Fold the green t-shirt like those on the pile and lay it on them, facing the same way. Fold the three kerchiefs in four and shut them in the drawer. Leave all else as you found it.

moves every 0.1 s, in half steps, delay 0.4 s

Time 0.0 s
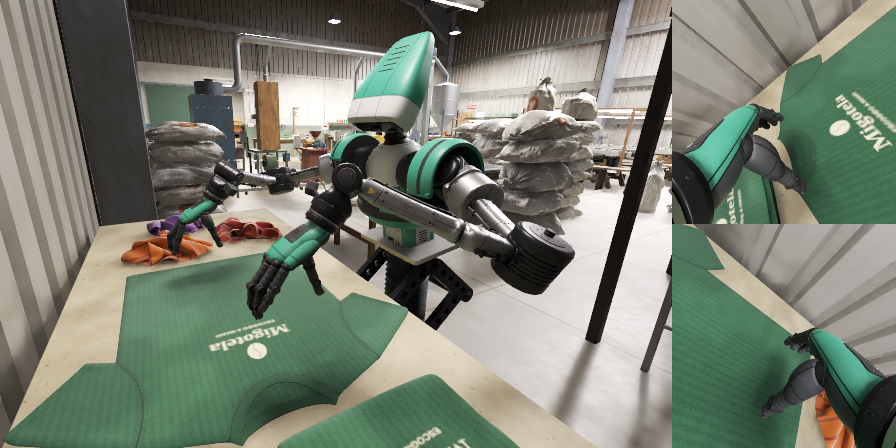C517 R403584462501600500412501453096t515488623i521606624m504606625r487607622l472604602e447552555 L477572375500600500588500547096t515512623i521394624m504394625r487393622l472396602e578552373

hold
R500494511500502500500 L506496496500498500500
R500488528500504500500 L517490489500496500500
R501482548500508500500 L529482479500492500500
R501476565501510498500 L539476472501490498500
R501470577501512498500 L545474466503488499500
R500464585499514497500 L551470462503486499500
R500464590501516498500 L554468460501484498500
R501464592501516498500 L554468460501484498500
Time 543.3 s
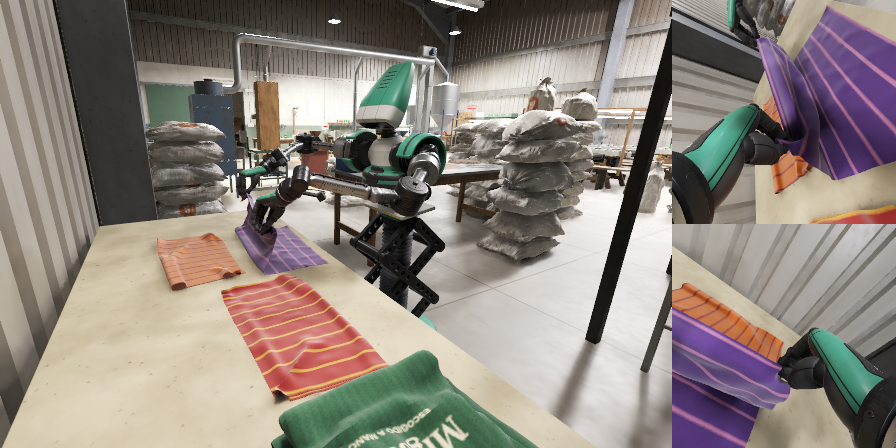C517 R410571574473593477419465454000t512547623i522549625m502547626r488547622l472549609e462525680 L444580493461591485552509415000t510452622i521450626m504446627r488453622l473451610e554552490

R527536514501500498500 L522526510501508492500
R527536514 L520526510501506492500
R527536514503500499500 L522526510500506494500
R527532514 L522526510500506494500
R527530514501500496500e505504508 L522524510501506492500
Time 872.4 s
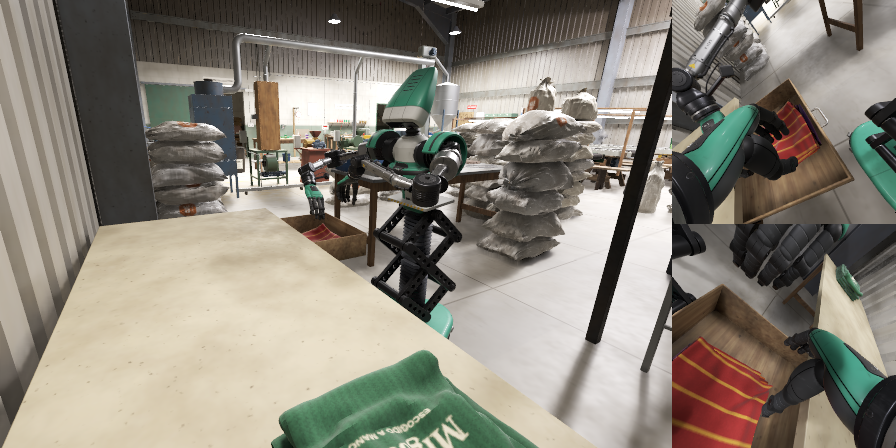C517 R479602617495600493546496411096t515490624i521601626m504602625r487600622l472596607e499547717 L518584615503600505547503412042t515482624i521424625m504424625r487424621l472422609e578554527

R499494519481518495500t500502498i500490500m500488500r500488500l500490500 L513494477t500515499i500489500m500485500r500486500l499488494
R500496522481520495500t500507499i500490500m500488500r500488500l500495500 L515494478i500492499
R502498522481520495500t500510500i500489500m500489500r500495500l500497500 L514494480t500504499r500495500l500495498
R506498519480518497500t500511500i500495500m500495500r500495500 L512494479i500497499
R507498520480518497500t500512500i500495500m500497500 L513494477
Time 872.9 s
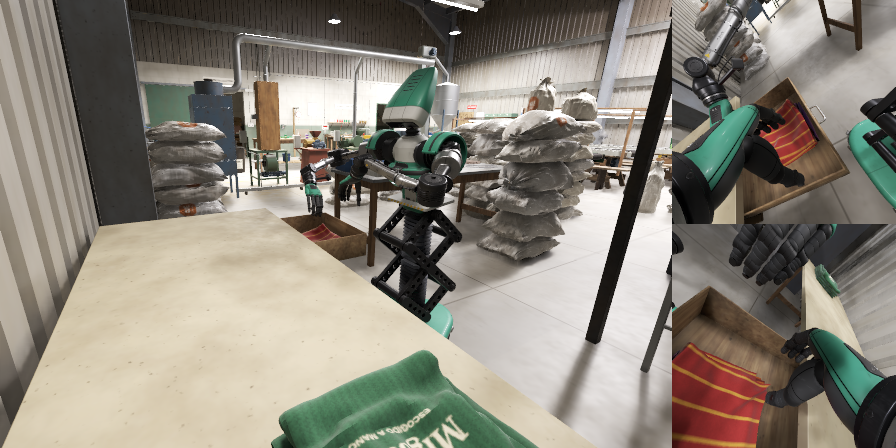C517 R479600620497598480533482407063t515504625i521583626m504582625r487581622l472577609e505546726 L521583610503600505547503412095t515508624i521398625m504397626r487398622l472400605e583554524

R507498522481520495500t500503499i500496499m500498499 L513494477
R509500523481520495500t501514498i500489498m500494499 L513494477
R509500521481518495500t500503500i500499500m500499500 L514494480
R512500519481518495500t500508499i500498500m500498500 L512496479
R512502519480518497500t499497501i500505501m500503501 L512496479
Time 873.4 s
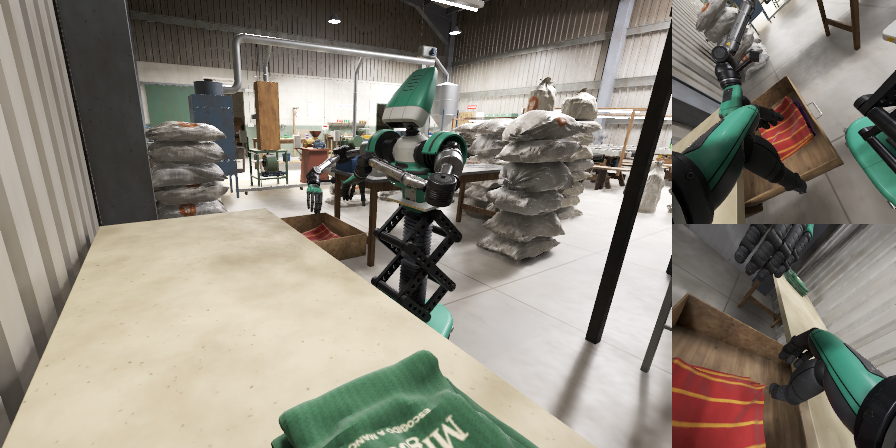C517 R480599625495593463514464408038t515519624i521572626m504572625r487572622l472574609e513542737 L524581604503600505547503412096t515512623i521394624m504394625r487393622l472396602e589552520

R512502519482518497500m500502500 L512494479
R513502518484518496500 L512494481
R513502518484516496500 L511496483
R513502518482514495500 L509496482
R515500516482516495500 L510496480
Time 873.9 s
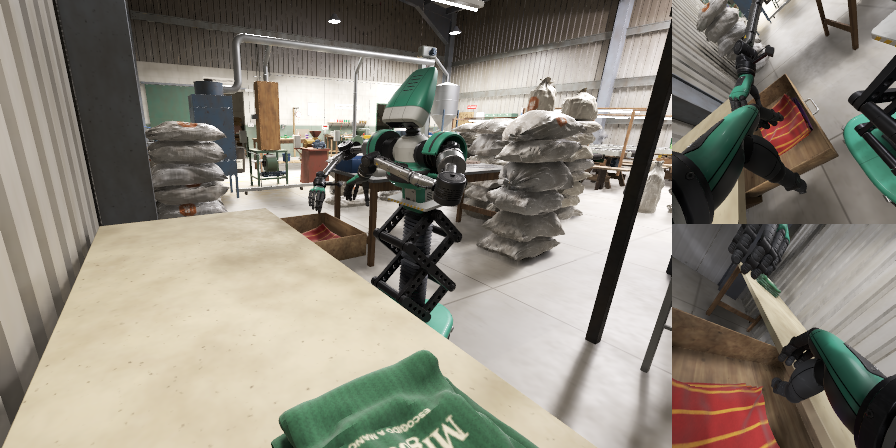C517 R483599630491585448497448415032t515523624i521570625m504571625r487572622l472574609e521536743 L528580598503600505547503412096t515512623i521394624m504394625r487393622l472396602e595551518

R516500519484520498500 L510496478
R518502520486524503500 L512496479
R521504519486526508500 L512496481
R522506521488524508500 L512496481
R526508523488524508500 L512496479
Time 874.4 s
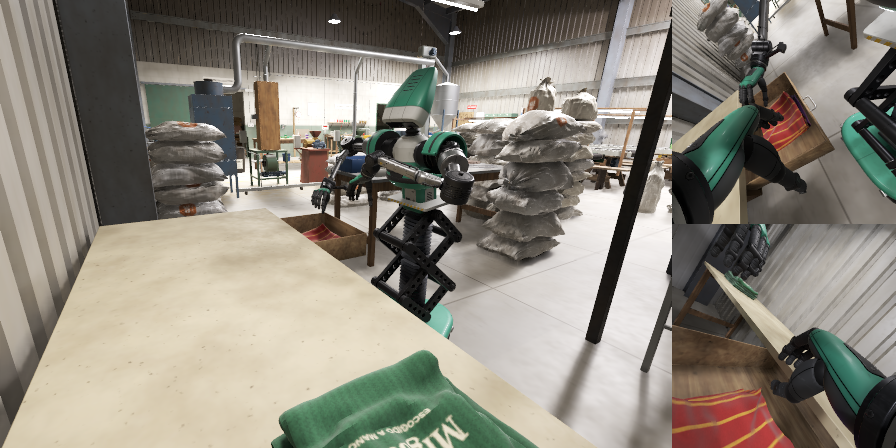C517 R486599634486578438483437424034t515522625i521571626m504571625r487572622l472574609e524532746 L530579593503600505547503412096t515512623i521394624m504394625r487393622l472396602e600550517

R529508524488524508500 L512494479
R531510525489524507500 L510494480
R534512524489524507500 L510496480
R536514524489524507500 L512496481
R538514525489524507500 L512496481
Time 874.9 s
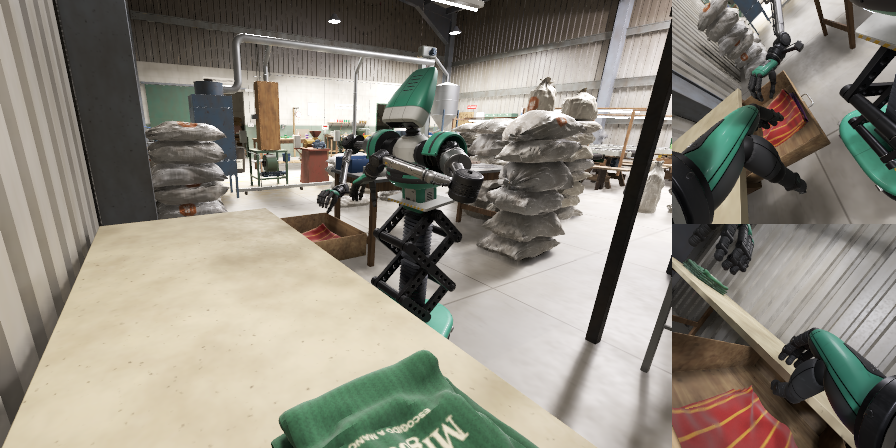C517 R492601641464567435470426440034t515522625i521571626m504571625r487572622l472574609e527529747 L534578587503600505547503412096t515512623i521394624m504394625r487393622l472396602e608548515

R540514524488524508500 L510496480
R541516522488524508500 L510498480
R543518523489524507500 L512498481
R545518521489524507500 L512498481
R549520523491524507500 L512498481
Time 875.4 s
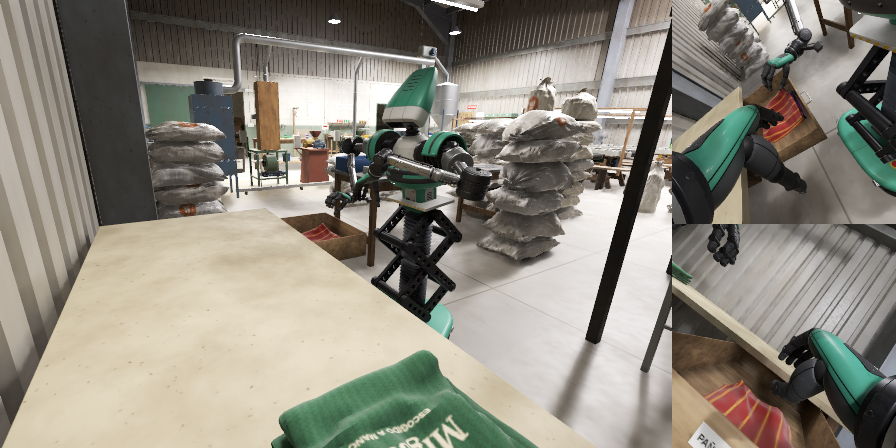C517 R502604648445558439463418456034t515522625i521571626m504571625r487572622l472574609e526536747 L536577582503600505547503412096t515512623i521394624m504394625r487393622l472396602e613546514

R557526524494520504500 L512500479
R566532523497518503500 L512500479
R569542522499516504500 L510500480
R564550518499514504500e523574474 L509500482
R549554512499512502500 L508500486
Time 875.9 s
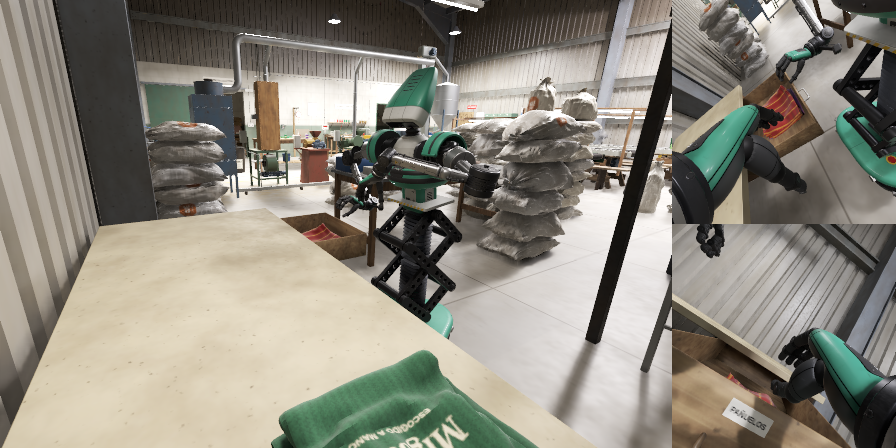C517 R514609655430549449460413471034t515522625i521571626m504571625r487572622l472574609e527552744 L539577576503600505547503412096t515512623i521394624m504394625r487393622l472396602e620543514

R533558504499510502500 L507498488
R519560501 L505498491
R510556497e527536487 L502500494
R505548498
R504536500 L501500498
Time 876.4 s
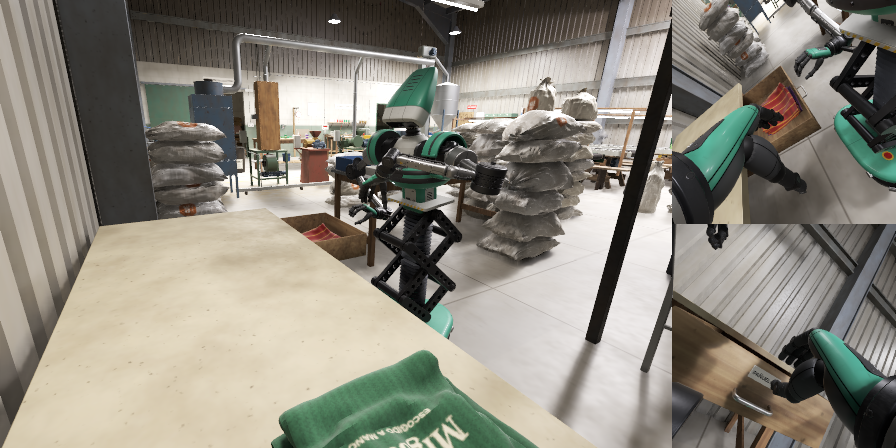C517 R529622660422547458459412478034t515522625i521571626m504571625r487572622l472574609e533570737 L542576572503600505547503412096t515512623i521394624m504394625r487393622l472396602e624541514

R503518499
R500504500501500498500
hold
hold
R499500502 B500501500
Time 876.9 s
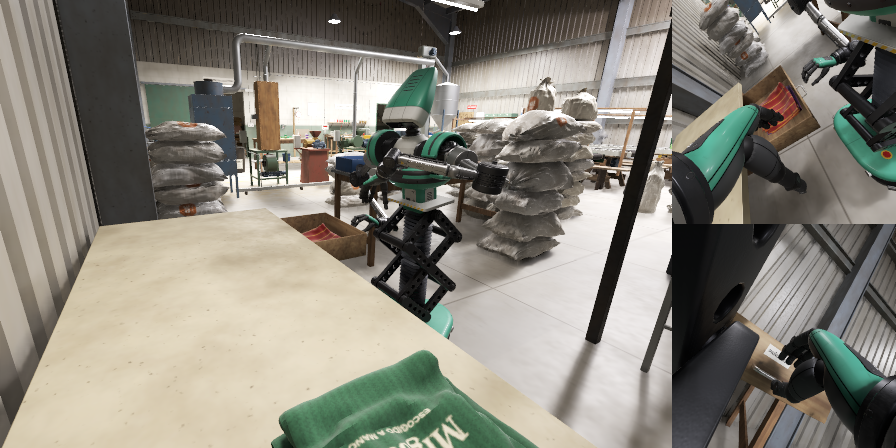C517 R531633659422546458459411478034t515522625i521571626m504571625r487572622l472574609e538577734 L542577571503600505547503412096t515512623i521394624m504394625r487393622l472396602e625541514

R498500506 B500503500
R495500509 B500505500
R493498512 B500507500
R492498516 B500510500
R488500519 B500512500
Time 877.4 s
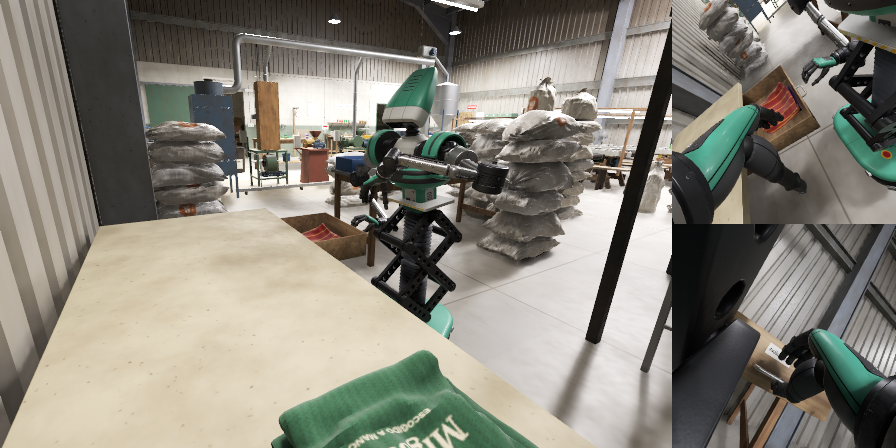C517 R530633660422547458458412478034t515522625i521571626m504571625r487572622l472574609e538577734 L542577571503600505547503412096t515512623i521394624m504394625r487393622l472396602e625541514

R487500523 B500514500
R486498525 B500515500
R486498525 B500515500
R487500523 B500514500
R487500523 B500513500
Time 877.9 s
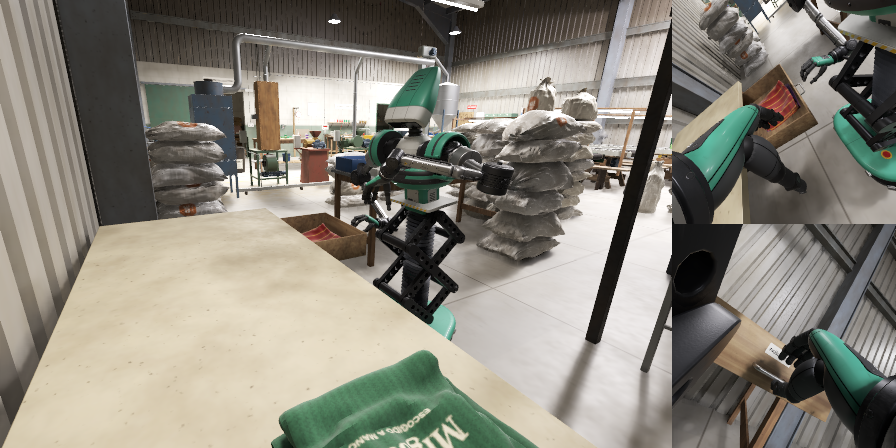C517 R530634660422547458459412478034t515522625i521571626m504571625r487572622l472574609e539574731 L545577566503600505547503412096t515512623i521394624m504394625r487393622l472396602e628541508

R490500520 B500511500
R492500516 B500509500
R494500511 B500506500
R495500507 B500504500
hold
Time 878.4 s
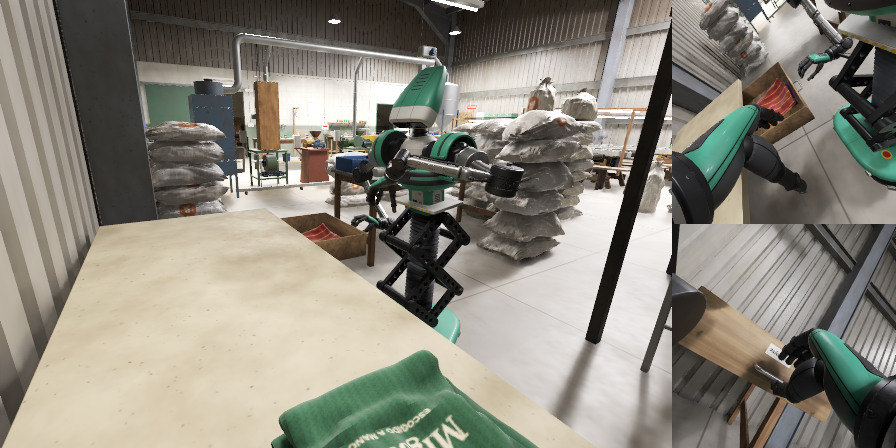C517 R531633659422547458459412478034t515522625i521571626m504571625r487572622l472574609e542570727 L549577559503600505547503412096t515512623i521394624m504394625r487393622l472396602e632541502

hold
hold
R496504499
R493508497
R489512496
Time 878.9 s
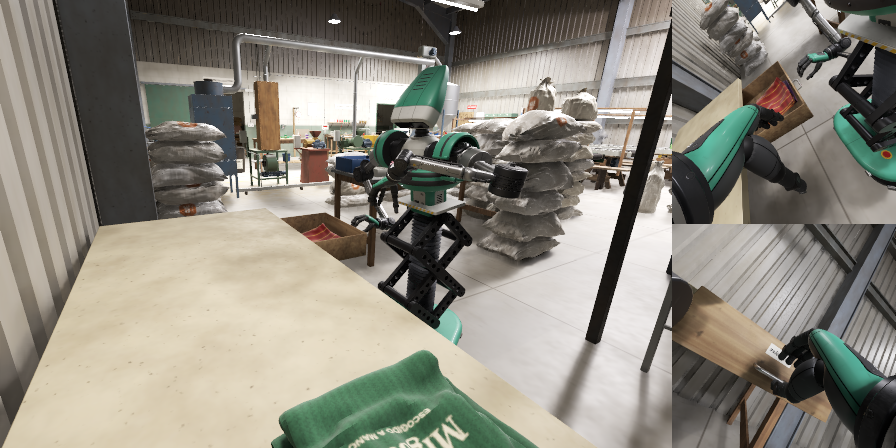C517 R531633659422547459459412478034t515522625i521571626m504571625r487572622l472574609e542569726 L549577557503600505547503412096t515512623i521394624m504394625r487393622l472396602e632541500

R485514494
R482514491
R480514490
R479514488
R479512488
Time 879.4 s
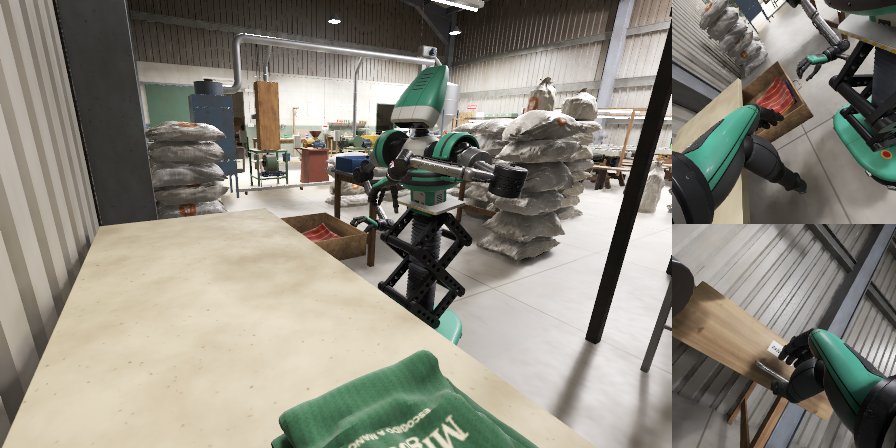C517 R528636658422547458459412478034t515522625i521571626m504571625r487572622l472574609e542570725 L549577557503600505547503412096t515512623i521394624m504394625r487393622l472396602e632541500

R478508490
R480506490
R484504492
R489502494
R495500496
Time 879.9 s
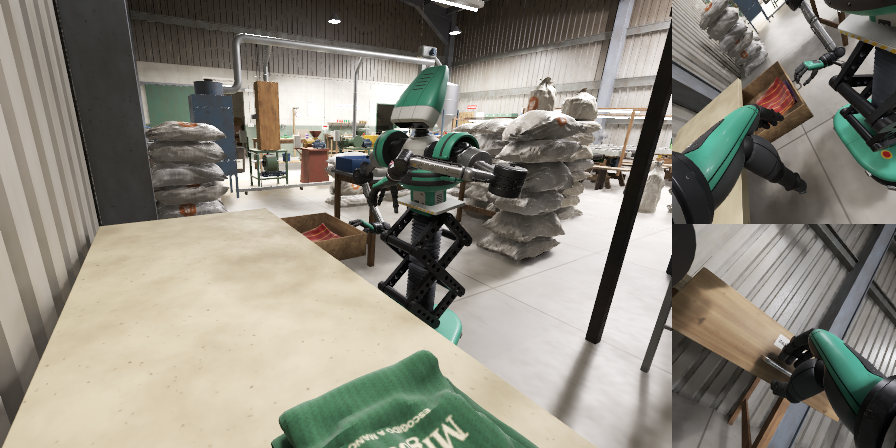C517 R522639655422547458459412478034t515522625i521571626m504571625r487572622l472574609e541572723 L549577557503600505547503412096t515512623i521394624m504394625r487393622l472396602e632541500

hold
R500500500
hold
hold
hold
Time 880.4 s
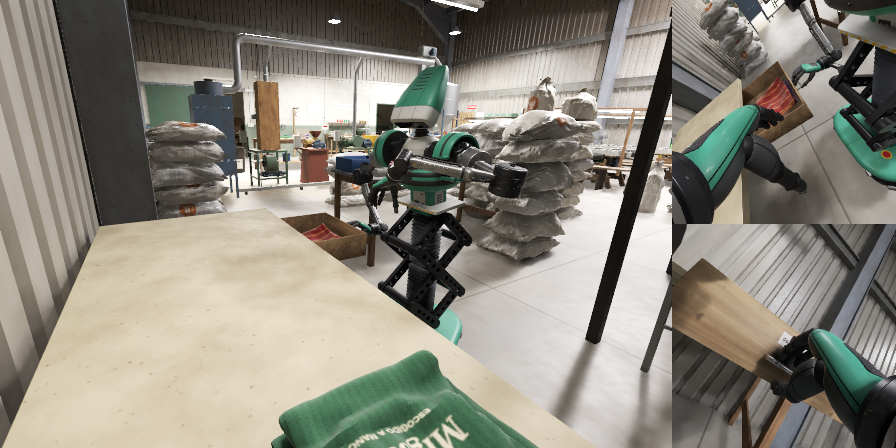C517 R520640654422547458459412478034t515522625i521571626m504571625r487572622l472574609e541573723 L549577557503600505547503412096t515512623i521394624m504394625r487393622l472396602e632541500

Rt500506500i500494500m500496500r500495500l500495500
hold
Rt500506500i500494500m500496500r500495500l500495500
Rt500505500i500494500m500495500r500495500l500495500
Rt500504500i500494500r500495500l500495500
Rt500504500i500494500m500495500r500495500l500495500
Rt500505500i500494500m500495500r500495500l500494500
Rt500505500i500494500m500495500r500495500l500494500
Rt500505500i500493500m500495500r500495500l501494500
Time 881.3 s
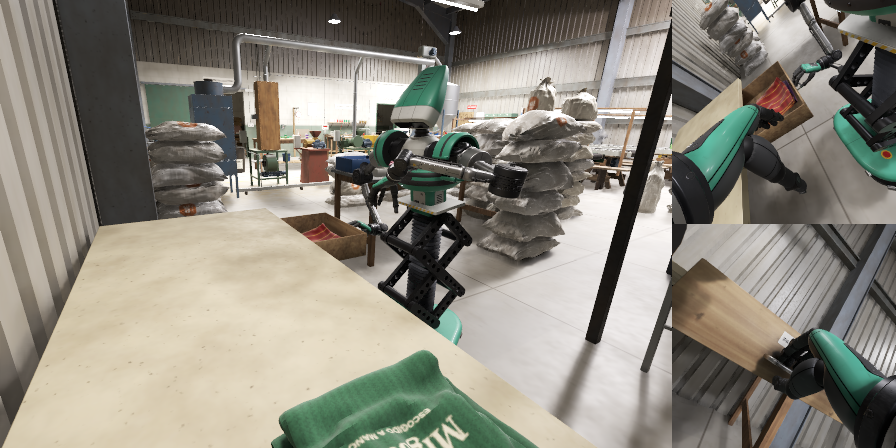C517 R520640654422547458459412478019t515530625i521563626m504565625r487565622l472567609e541573723 L549577557503600505547503412096t515512623i521394624m504394625r487393622l472396602e632541500

Rt500505500i500494499m500495500r500495500l501494500
Rt500505500m500495500r500495500l500494500
Rt500505500i500498499m500495500r500494500l500498500
Rt500504500m500495500l500500499
Rt500506498i500496499m500500499r500494500l501498499
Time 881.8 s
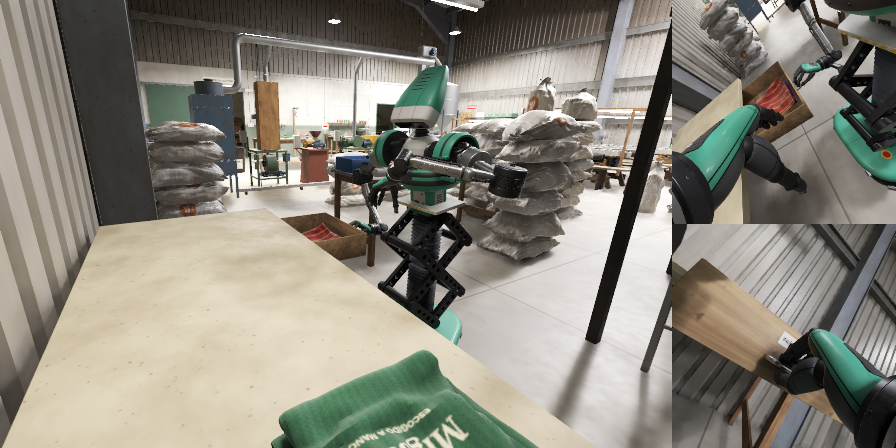C517 R520640654422547458459412478003t515537625i521554626m504557625r487556622l472557610e541573723 L549577557503600505547503412096t515512623i521394624m504394625r487393622l472396602e632541500

Rt501512495i499491497m500499499r501497499
Rt502519492i499487495m500498498r501495498l500498500
Rt502518492r501494497
Rt502518492i499487495m500497498r500496498l500497499
Rr501496498
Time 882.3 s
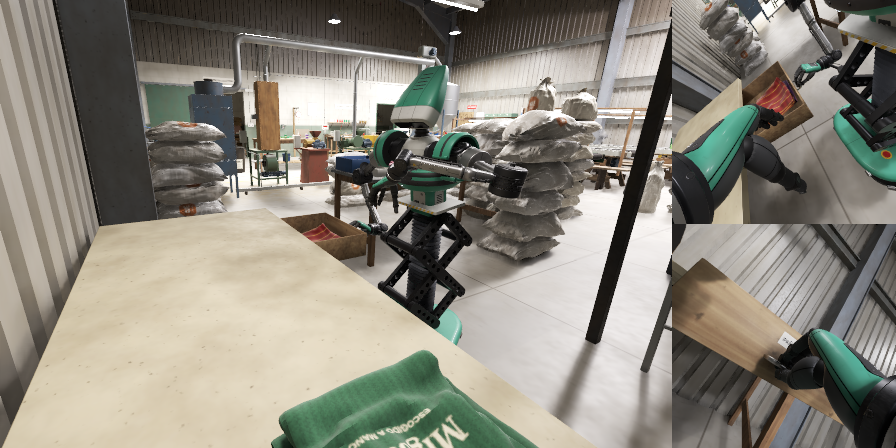C517 R520640654422547459459412478000t515542624i521552626m504552624r487551623l472556609e541573723 L549577557503600505547503412096t515512623i521394624m504394625r487393622l472396602e632541500

Rr501496498
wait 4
R495500496
R488500493
R480500490t503518493l501498500
R472500485
R467500481
R465498480
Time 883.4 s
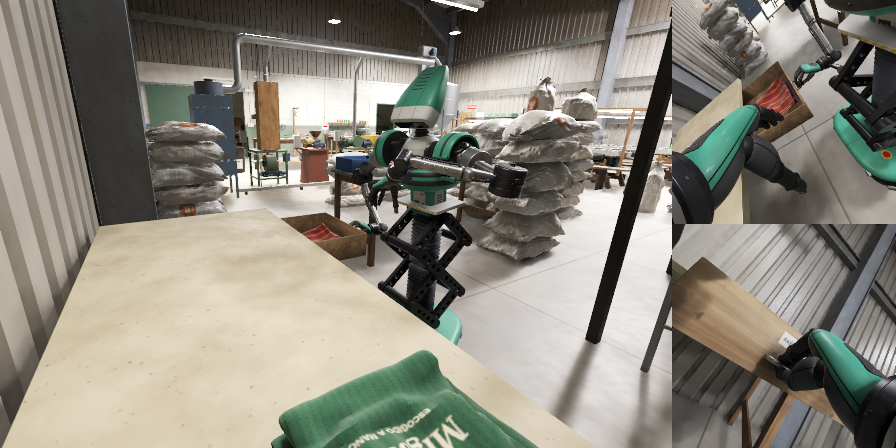C517 R519640653422547459459412477000t515543624i522551626m504550623r487549622l472555609e541572723 L549577558503600505547503412096t515512623i521394624m504394625r487393622l472396602e632541500

R462496481
R462496481
R464496482t503518492
R464496482e485500490
R464496482
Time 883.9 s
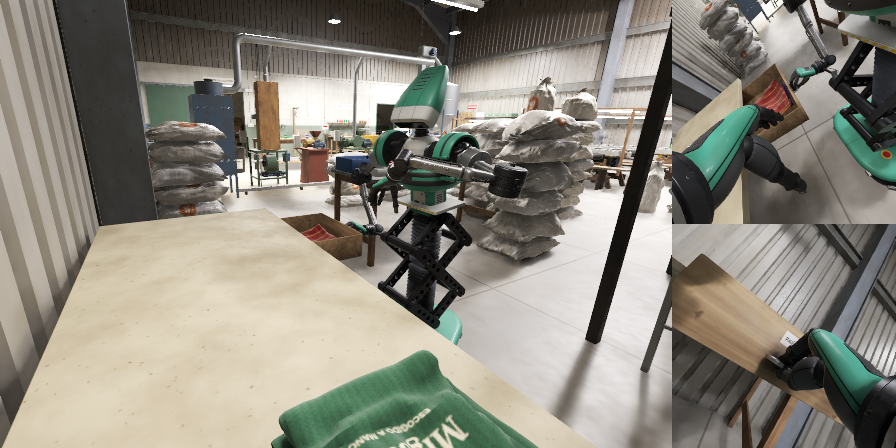C517 R511641649422547458459412478000t514543624i522550625m504550623r488547620l473554609e539573721 L549577557503600505547503412096t515512623i521394624m504394625r487393622l472396602e632541500

R464496482
R464496482
R464496482
R464496482
R464496482
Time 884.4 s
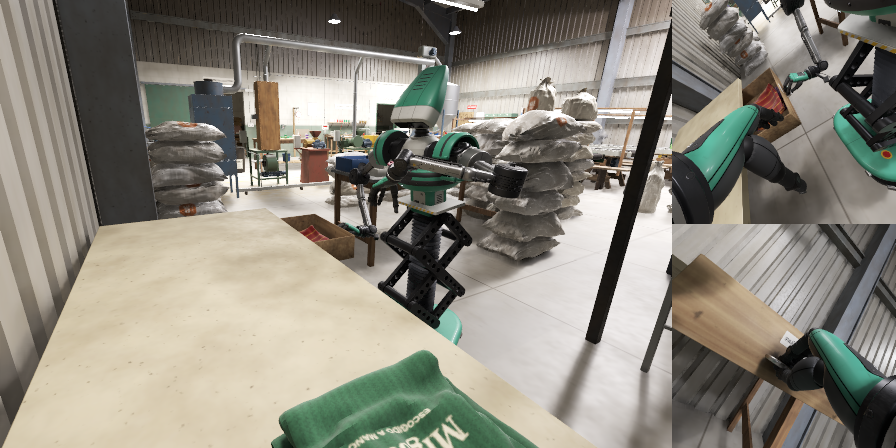C517 R502641644422547458459412478000t514543623i522550625m504550623r488547620l474554609e536573719 L549577557503600505547503412096t515512623i521394624m504394625r487393622l472396602e632541500

R464496482
R464496482
R464496482
R464496482
R464496482
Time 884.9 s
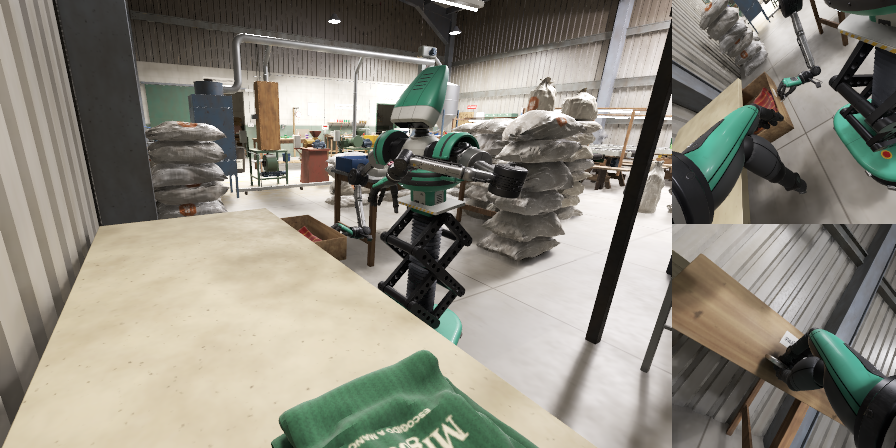C517 R492641639422547458459412478000t514543623i522550625m504550623r488547620l474554609e534574717 L549577557503600505547503412096t515512623i521394624m504394625r487393622l472396602e632541500

R464496482
R464496482e486500486
R464496482e484500485
R464494482
R464494482
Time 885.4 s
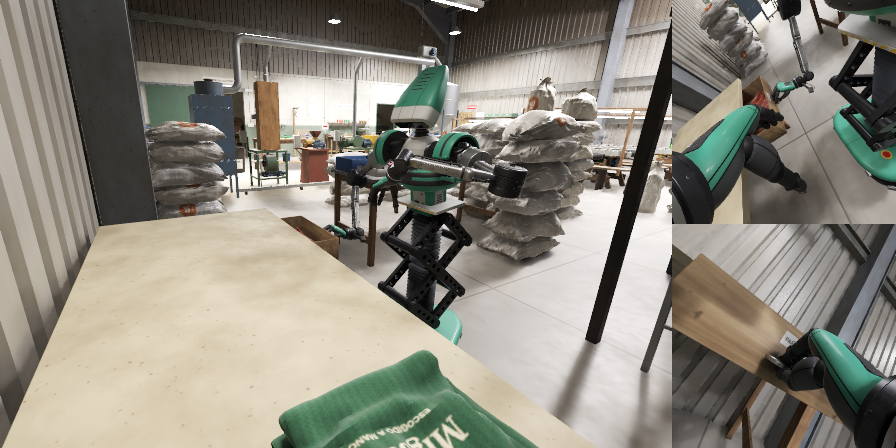C517 R483641634422547458459412478000t514543623i522550625m504550623r488547620l474554609e532575714 L549577557503600505547503412096t515512623i521394624m504394625r487393622l472396602e632541500

R464496482
R464496482
R464494482
R464494482
R464494482
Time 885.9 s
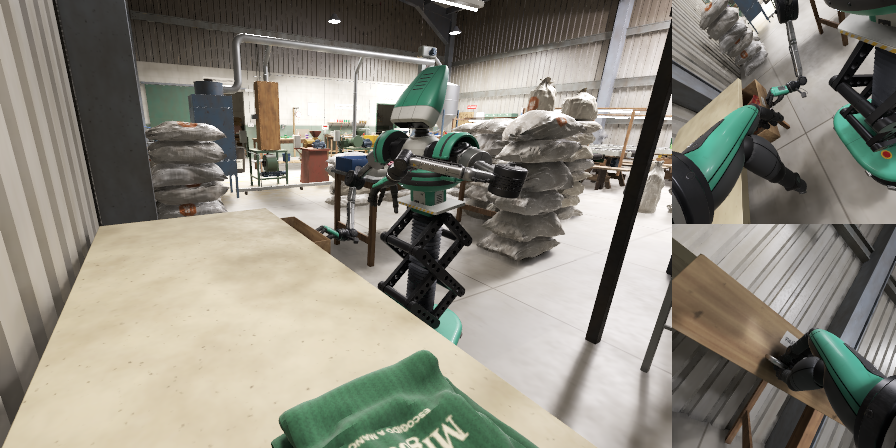C517 R474641629422547458459412478000t514543623i522550625m504550623r488547620l474554609e529577710 L549577557503600505547503412096t515512623i521394624m504394625r487393622l472396602e632541500

R464494482
R464494482
R466496483
R467494485
R471494487
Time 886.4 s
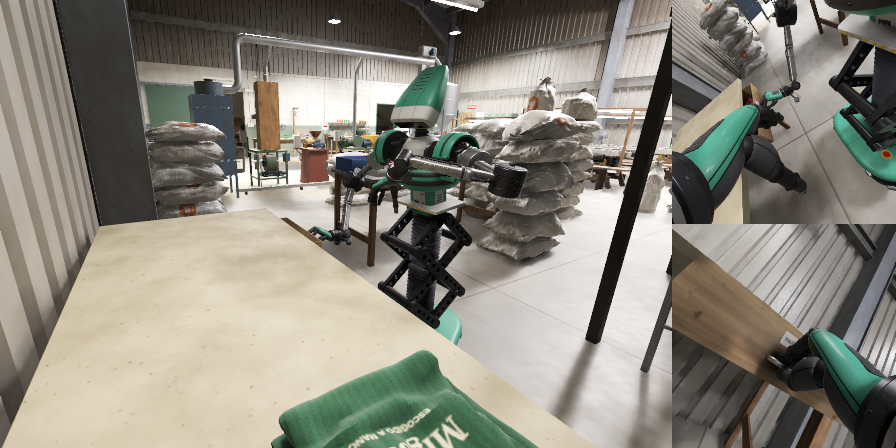C517 R466641625422547458459412478000t514543623i522550625m504550623r488547620l474554609e527578707 L549577557503600505547503412096t515512623i521394624m504394625r487393622l472396602e632541500

R476494489e488498487
R482496491
hold
hold
R499496502
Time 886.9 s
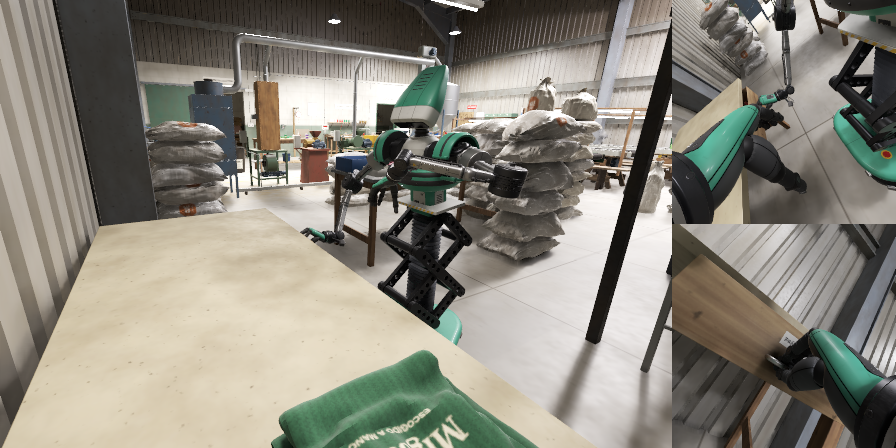C517 R457641620422547458459412478000t514543624i522549625m504550623r488547620l474554609e525580701 L549577557503600505547503412096t515512623i521394624m504394625r487393622l472396602e632541500

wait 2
R497496501
R496496499
R493496497
R491496496
R489496496
R489494496
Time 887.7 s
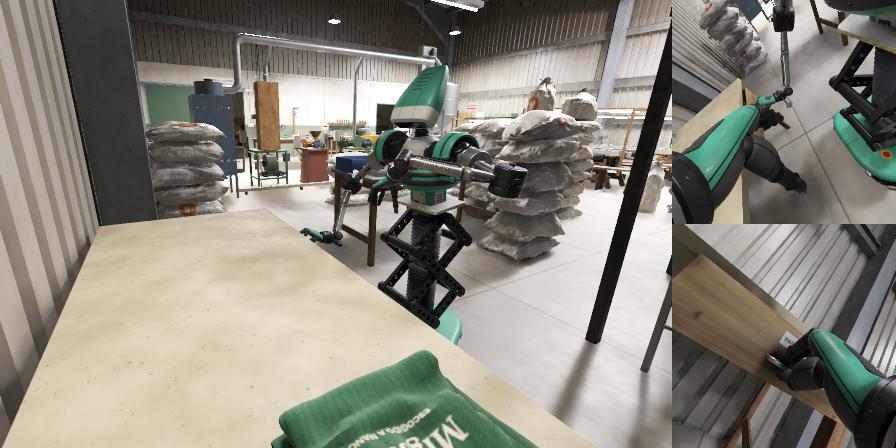C517 R456641619422547458459412478000t515543624i522550625m504550623r488547620l474554609e524580700 L549577557503600505547503412096t515512623i521394624m504394625r487393622l472396602e632541500

R489494496
R487496495
R487496495
R487496495
R489496496
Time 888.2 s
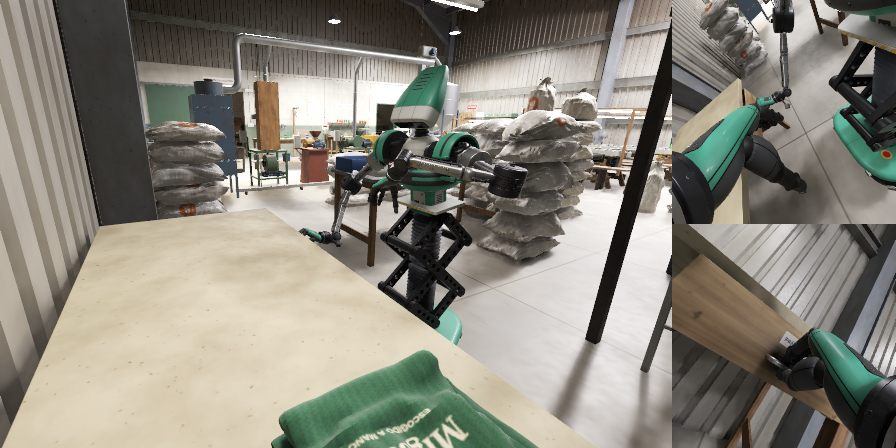C517 R454641618422547458459412478000t514543624i522549625m504550623r488547620l474554609e523580699 L549577557503600505547503412096t515512623i521394624m504394625r487393622l472396602e632541500

R489496496
R489496496
R487496495
R489496496
R491496496
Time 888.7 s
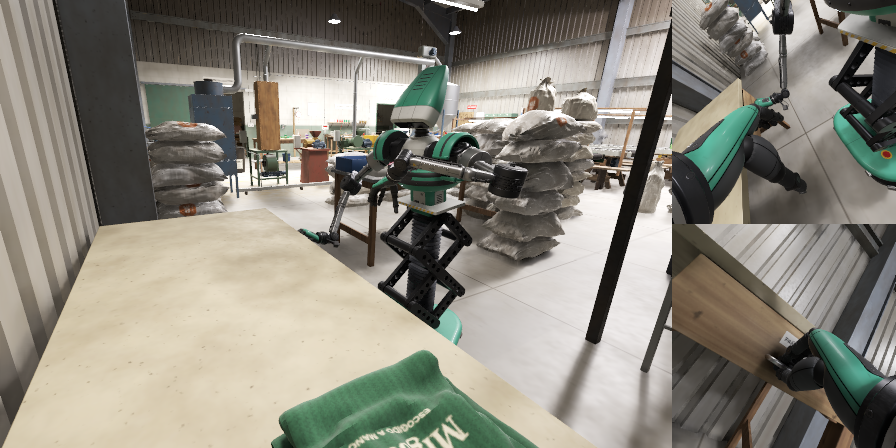C517 R450641617422547458459412478000t514543623i522549625m504550623r488547620l474554609e523581696 L549577557503600505547503412096t515512623i521394624m504394625r487393622l472396602e632541500

R493496497
R493496497
hold
hold
Ri498490496
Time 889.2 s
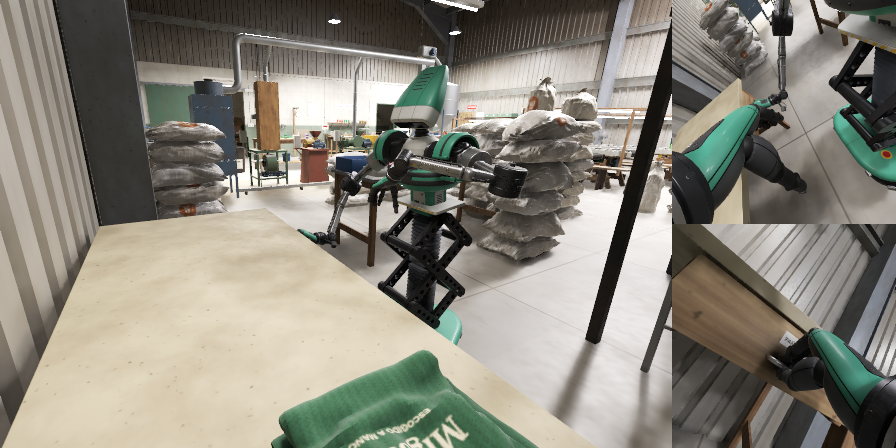C517 R448641615422547458459412478000t514543623i522550625m504550623r488547620l474554609e522581694 L549577557503600505547503412096t515512623i521394624m504394625r487393622l472396602e632541500

hold
hold
R496496499
R494496498
R493496497
R491496496
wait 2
R494496500t503516494i499494497m500501500r500502501l499501500
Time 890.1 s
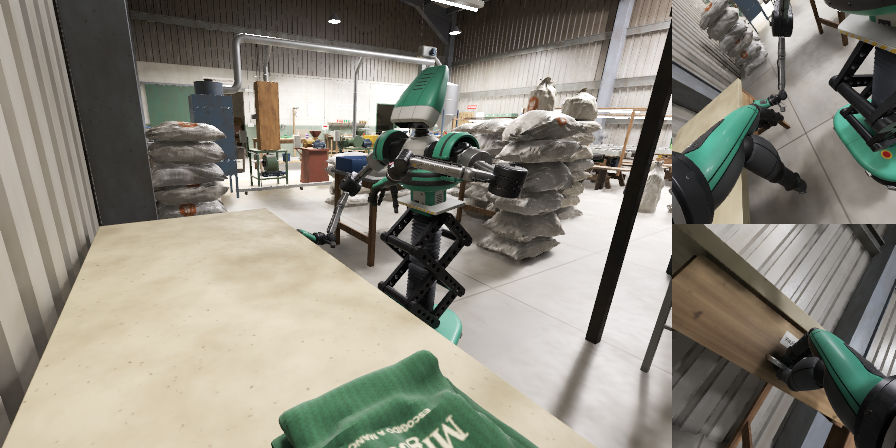C517 R447641615422547458459412478000t514543623i522549625m504550623r488547620l474554609e522581694 L549577557503600505547503412096t515512623i521394624m504394625r487393622l472396602e632541500

R496496500t502501498i499505500m500510502r499512502l499505500
R497496501t501484501i501518501m500515502r499524502l498518501
R499496502t501478501i500520501m500519502r500519501l499516501
Rt501480501i500519501m500520502l499514500
R496498499i499521500m500519502r501508499l501508499
R497498497t500497500i499520500m500518502r500509499
R497496497i499519501m500517503r500509499
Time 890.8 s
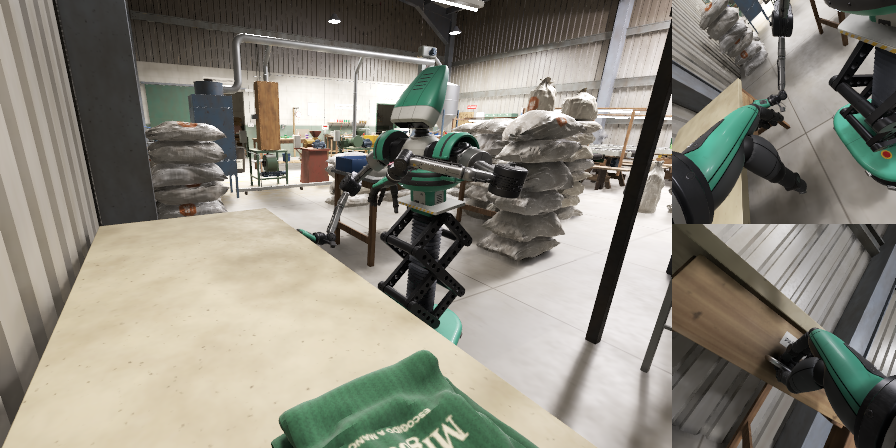C517 R447641615422547458459412478006t515535624i522555624m504557623r487561622l472565610e522581694 L549577557503600505547503412096t515512623i521394624m504394625r487393622l472396602e632541500

R497496497i499517501m500516503r499503500
Ri500515502m500514503
R494496498i500514502m500513503r500498501
R496496499m500512503
R497496497i501513502m500511503
